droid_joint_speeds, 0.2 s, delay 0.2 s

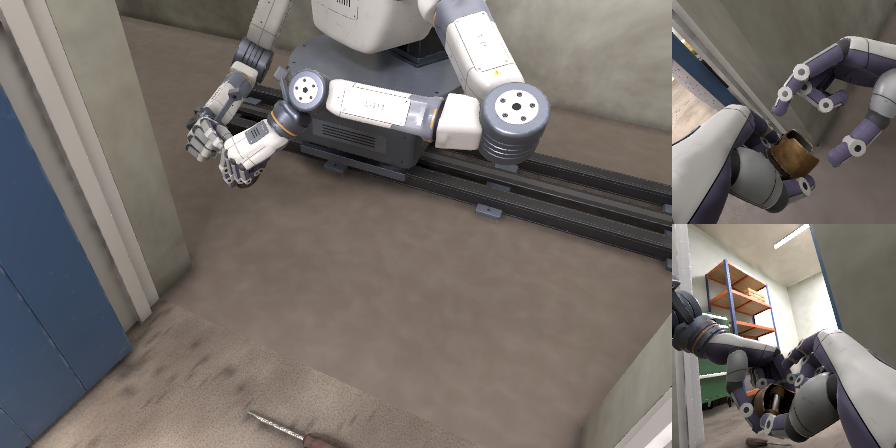R joints 23 12 -50 81 152 -35 -79, 473 151 241, -14 98 -16, 63 21 74, 39, tips 15 10 124, 15 83 126, 6 43 75, -10 40 66, -21 39 60. L joints 33 64 -53 129 31 -56 60, 479 197 208, 11 -19 -98, -98 16 -14, 23, tips 28 -19 124, 15 -67 125, 6 -46 60, -10 -43 55, -22 -42 50. Torso joints 14. Base. Camera 744 891 746, -42 -61 -67, -82 57 1

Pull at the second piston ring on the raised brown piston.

[0.04, -0.04, 0.09, -0.15, -0.06, -0.33, 0.15, 0.61, 0.000, 0.000, 0.000, 0.000, 0.000, 0.000, 0.000, 0.000, 0.000, 0.000, 0.000, 0.000, 0.000, 0.000, 0.000, -0.03, 0.07, 0.01, -0.02, 0.18, 0.34, -0.11, 0.91, 0.000, 0.000, 0.000, 0.000, 0.000, 0.000, 0.000, 0.000, 0.000, 0.000, 0.000, 0.000, 0.000, 0.000, 0.000, -0.003, 0.000, 0.000, 0.00]
